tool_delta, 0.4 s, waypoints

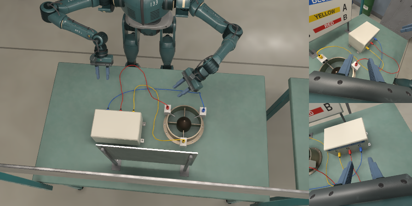R -316 1443 691, -4 77 -63, -99 3 10, 40. L 75 1379 579, -71 62 -32, -41 0 91, 40. Base. Camera 1691, -3 94 35, 100 3 0

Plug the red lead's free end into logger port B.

R514541417500500500500 L500500500 B500500500
